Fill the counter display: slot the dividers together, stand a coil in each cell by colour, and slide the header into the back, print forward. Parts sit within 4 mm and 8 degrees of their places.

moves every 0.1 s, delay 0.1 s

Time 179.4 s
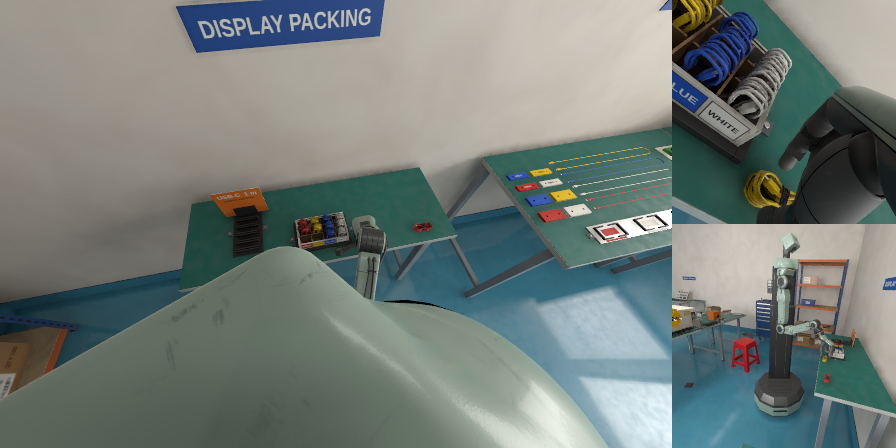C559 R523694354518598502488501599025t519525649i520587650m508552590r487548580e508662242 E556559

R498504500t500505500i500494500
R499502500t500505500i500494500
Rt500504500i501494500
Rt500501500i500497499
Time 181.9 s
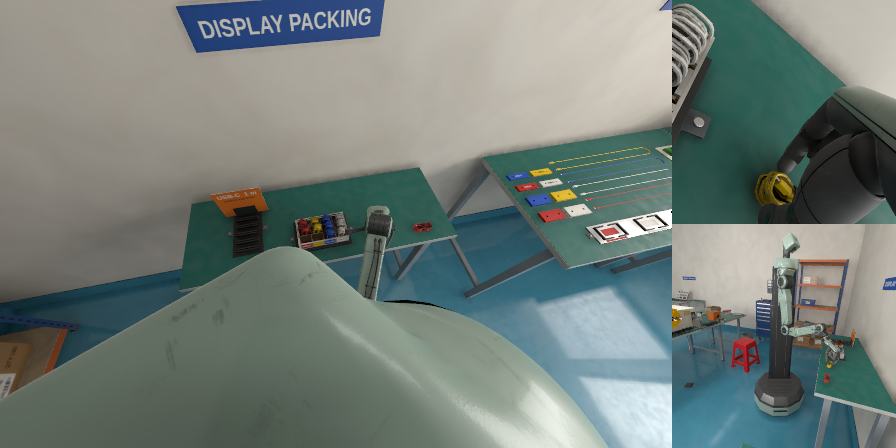C559 R537695367517598498510500599023t519526649i520585650m508552580r487549572e511661257 E556559

Rm500500504r500499506
Rm500500503
R500498499500500498500m500500503r500500502
R498490499501500491500
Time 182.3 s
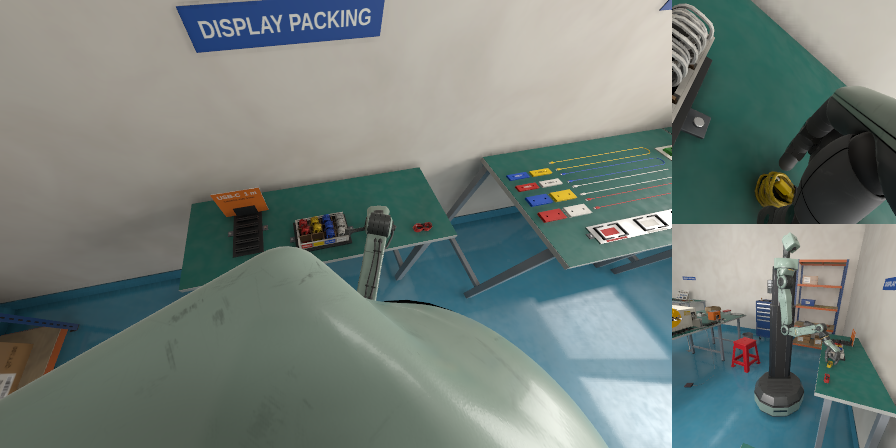C559 R537695367518598498510500599025t519525649i520587650m508552586r487548579e511661257 E556559

R496481500501501483500m500500503
R494474500501501477500
R494468499501500473500
R495476499501500475500
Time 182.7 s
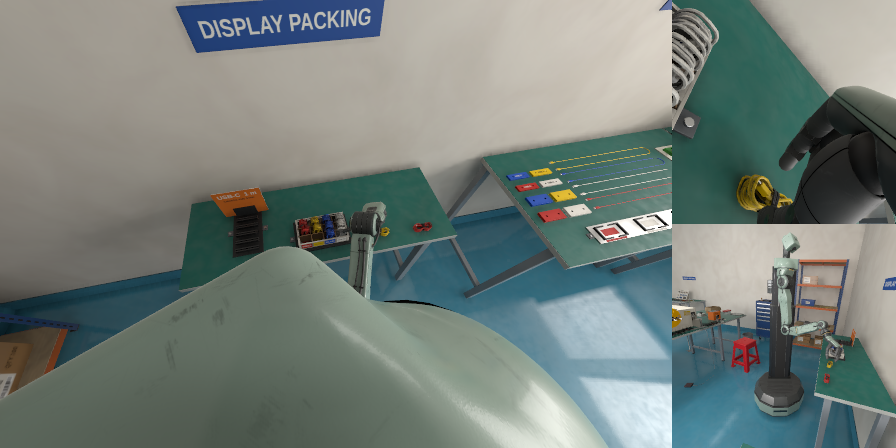C559 R536685367545590500510495599025t519526649i520587650m508552589r487548580e509662256 E556559

R497493500501500482500
R498502500501500489500
hold
hold
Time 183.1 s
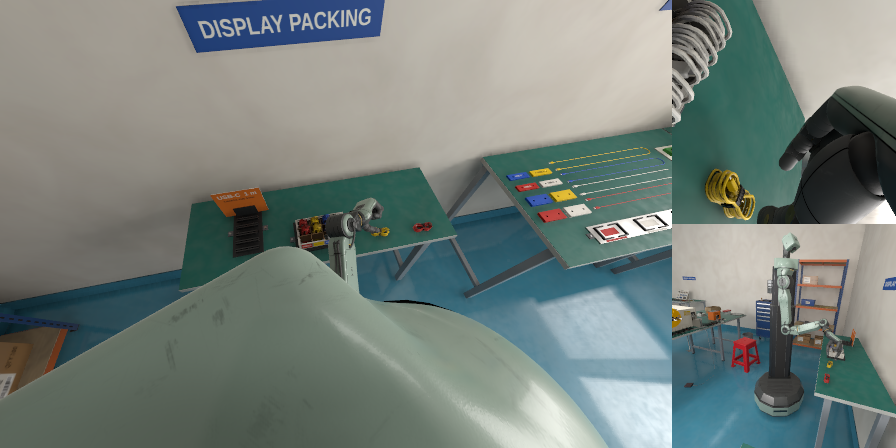C559 R536681367565576501509491599025t519526649i520587650m508552589r487548580e507662254 E556559

R501502500
R500511500500498500500
R500521499500496500500
R500525499500495500500
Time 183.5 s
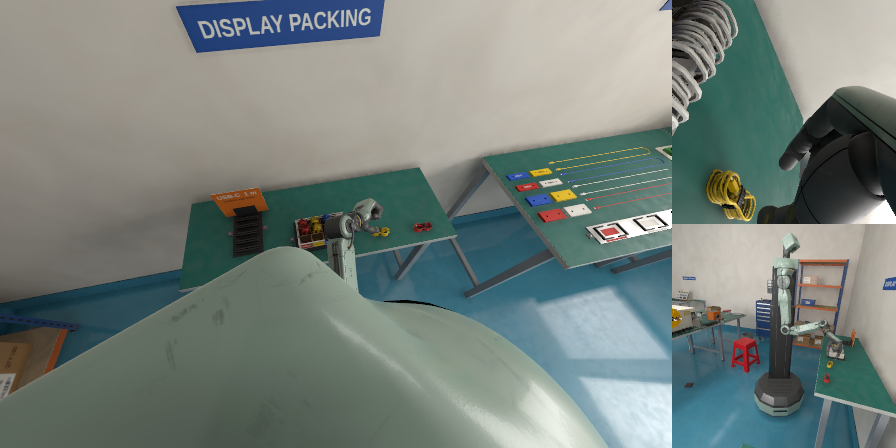C559 R536684367565576502507491599025t519526649i520587650m508552589r487548580e508662252 E556559

R500523500500496500500
R500519500
R500514499t500502500i500496499
R499508500t500505500i500493500
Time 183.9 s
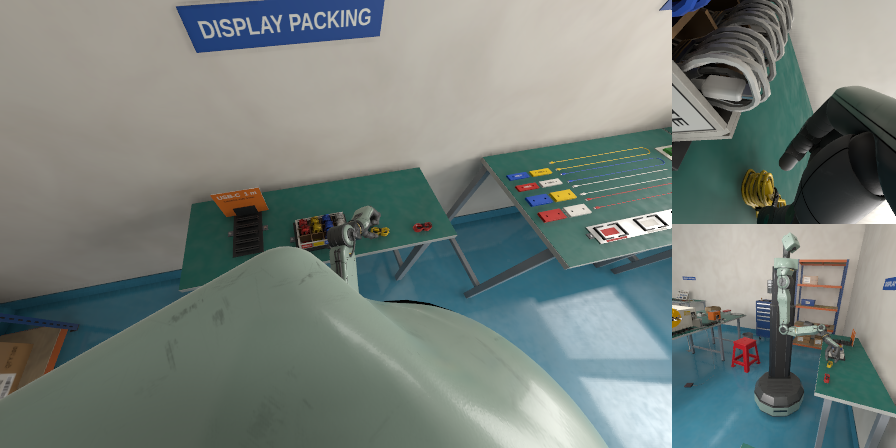C559 R536694367565576505502491600025t519526649i520587650m508552589r487548580e508662249 E556559

R500504500
R500502500t500504500i500495500
Rt500504500i501494500
Rt501501500i501496499
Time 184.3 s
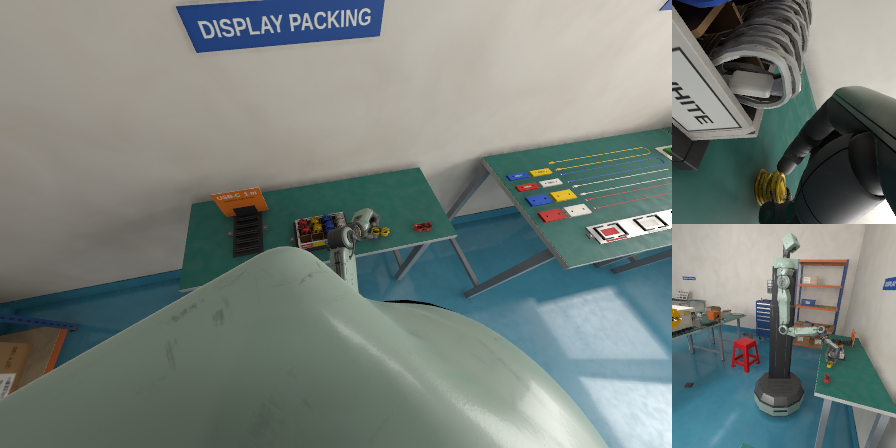C559 R536696367565576505502491600017t519530649i520581650m508552589r487548580e508662249 E556559

Rt501504499i501493498m500500499r500500498
Rt501508498i501491497m500500496r500500496
Ri501493498
R500498499501500501500t502509498i501493499m500500496r500500496
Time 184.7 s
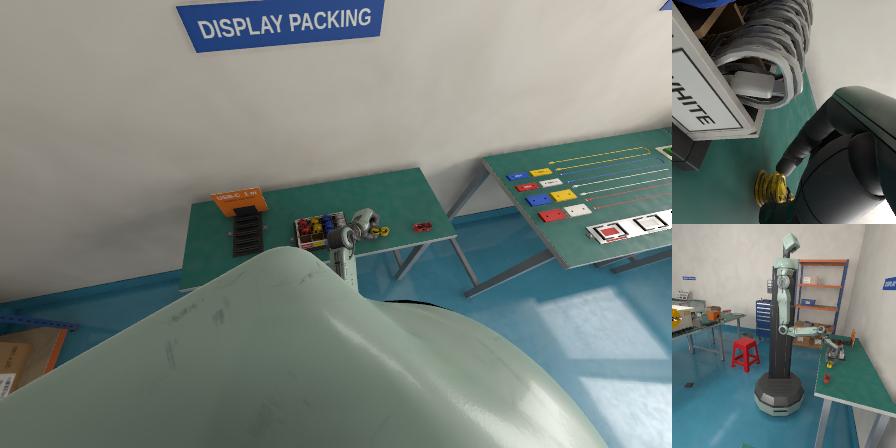C559 R536696367564576505502491600016t519530649i521578649m508552587r487548577e508662249 E556559

R497487495503502504500m500500496r500500497
R491475490507506507500m500500496r500500497
R479468482515510514500m500500496r500501497
R469465475521513519500
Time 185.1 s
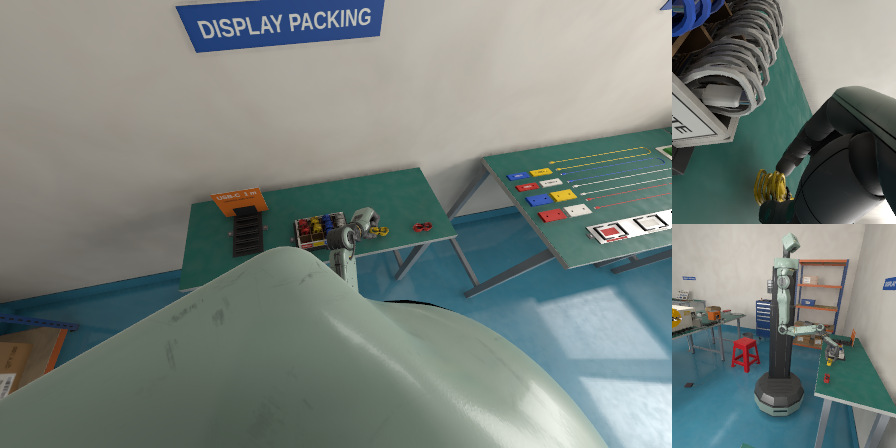C559 R532688364558581508510483598015t520531648i521578650m508552582r487548573e508662243 E556559

R465465475522513520500m500500496r500501497
R463468478522512520500
R463472481521512521500m500501497r500501497
R463475484519512522500
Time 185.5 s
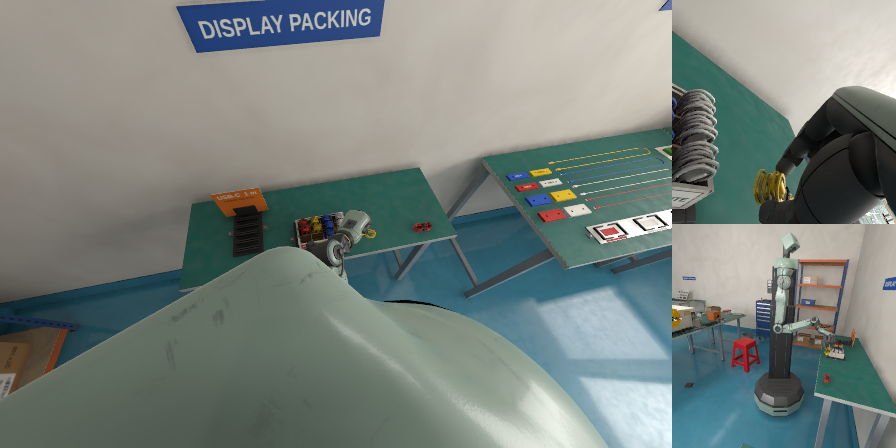C559 R515674354534589529536459583015t520531648i521578650m508552578r487550570e512661231 E556559

R464479486518512522500
R465483488518512523500m500501499r500501499
R467486490517513524500
R470490492516514525500
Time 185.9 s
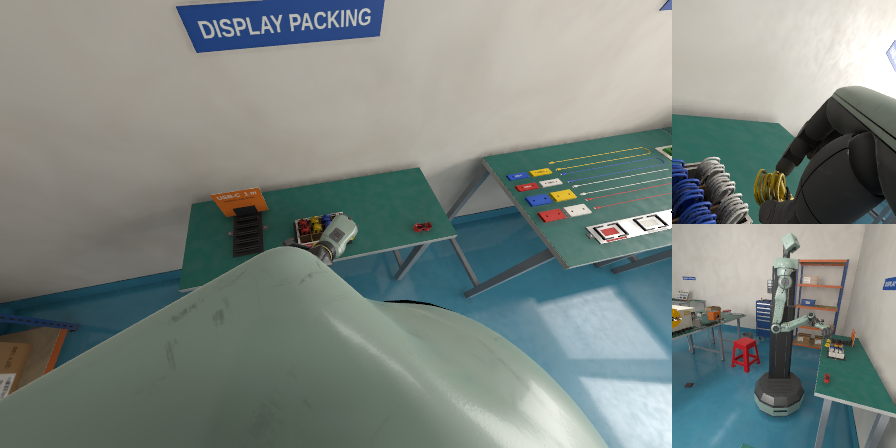C559 R499665349511586550565456561016t520531648i521578650m508554576r487551568e517661230 E556559

R473495493515514526500
R477500495515513525500
R481504496514513523500
R484508497514513523500
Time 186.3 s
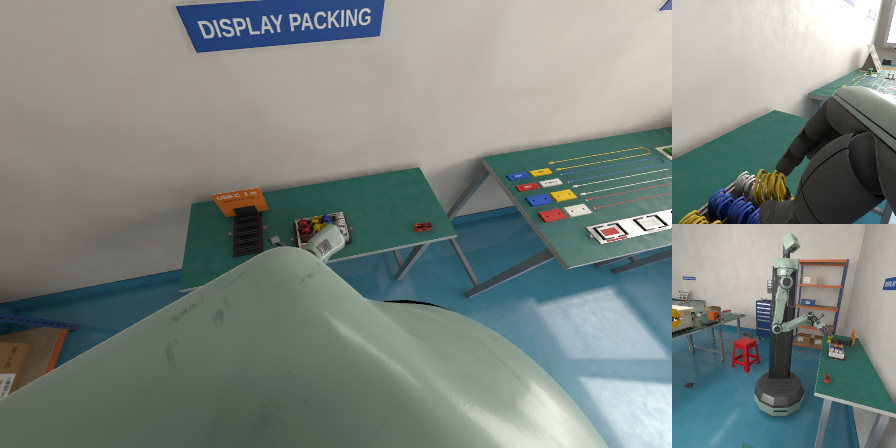C559 R487662347493572569590474536016t520531648i521578650m508554576r487551567e518661232 E556559

R488511498515512522500
R491515499514510521500
R494518499511507516500
R498520499507505511500
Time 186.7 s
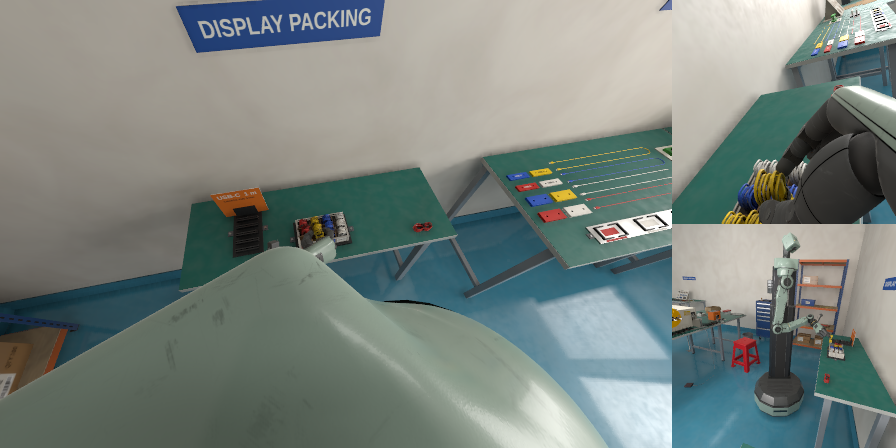C559 R482667347486551585599499517016t520531648i521578650m508554576r487551567e520661232 E556559

R500513500504502506500
R500504500
hold
hold
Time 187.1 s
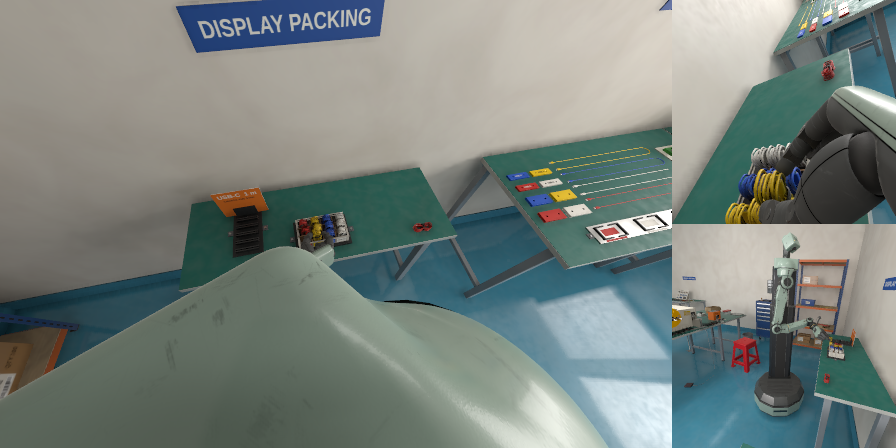C559 R481671347485545588599506514016t520531648i521578650m508554576r487551567e521661232 E556559

R499505505
R497509509
R498509507
R500506501
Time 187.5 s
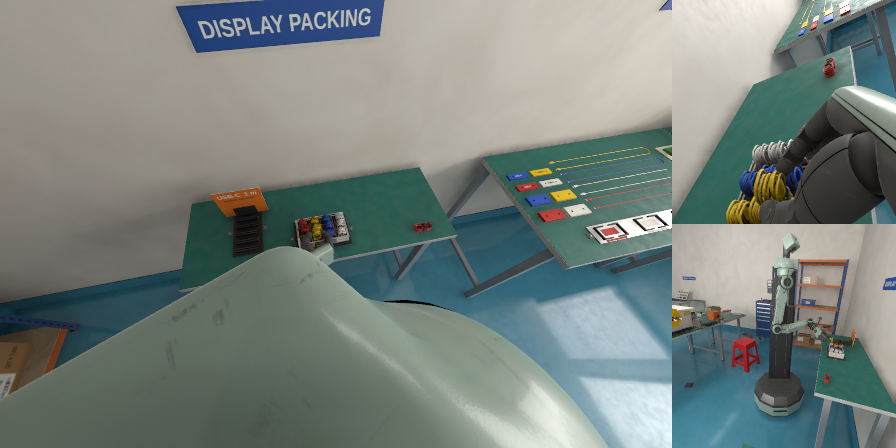C559 R481674349485546588599506514016t520531648i521578650m508554576r487551567e519661233 E556559

R501503495
R502502492499500499500
R501504497496500499500
R499507505492500499500
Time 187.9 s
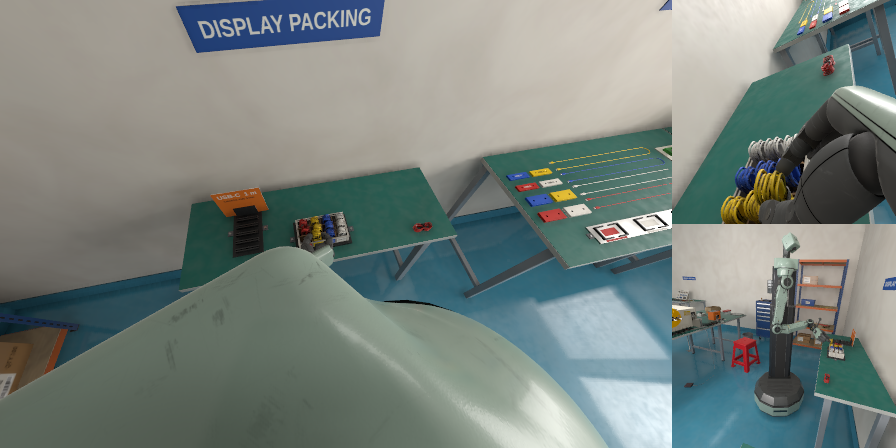C559 R481676347485547587599505514016t520531648i521578650m508554576r487551567e520661232 E556559

R497513512486500497500
R496517514483500496500
R498516509489500498500
R500513503496500499500
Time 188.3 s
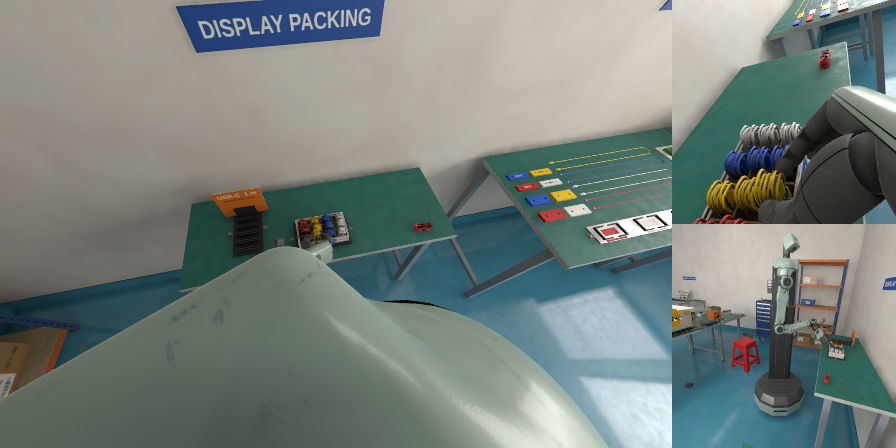C559 R480682352487564576599504513016t520531648i521578650m508554576r487551567e513662238 E556559

R500507499
hold
R500500500
hold
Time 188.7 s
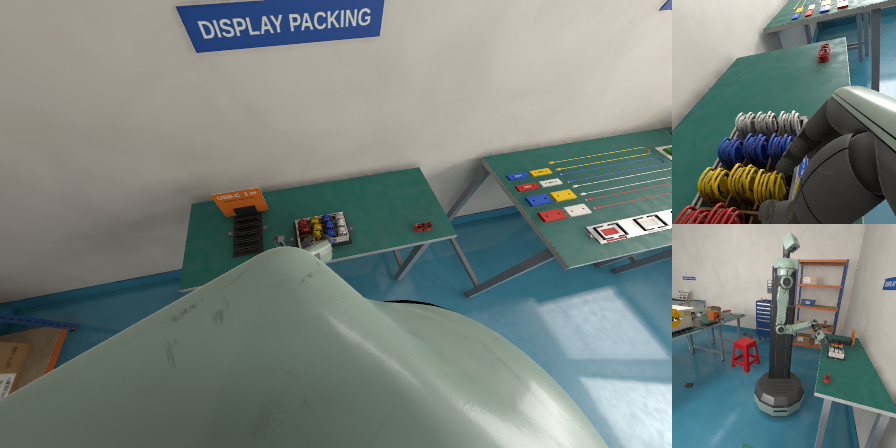C559 R480685352488565575599504513016t520531648i521578650m508554576r487551567e513662238 E556559

hold
hold
Rt500504499i500496499
Rt501500500i500499500
